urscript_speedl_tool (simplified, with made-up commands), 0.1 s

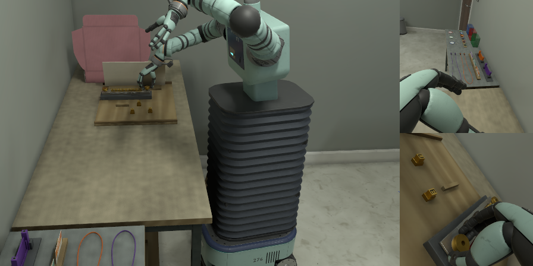R -229 796 2006, 1 100 1, -95 1 -31, 27, tips 14 20 105, 18 59 105, 4 59 106. L -151 402 1440, -78 63 -4, -24 -24 94, 81, tips 13 10 103, 18 -89 104, 3 -89 105. Base. Camera 860, 1 46 89, 100 -2 0

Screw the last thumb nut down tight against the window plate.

right: speedl(in_tool([0.004, -0.005, 0.002, 0.05, -0.02, -1.89]), a=5)
right: rq_move(169)
right: set_thumb([0.000, 0.000, 0.000])
right: set_index([0.000, 0.000, 0.000])
right: set_middle([0.000, 0.000, 0.000])
left: speedl(in_tool([0.000, 0.000, 0.000, 0.00, 0.00, 0.00]), a=5)
left: rq_move(0)
left: set_thumb([0.000, 0.000, 0.000])
left: set_index([0.000, 0.000, 0.000])
left: set_middle([0.000, 0.000, 0.000])
set_base([0.000, 0.000, 0.00])
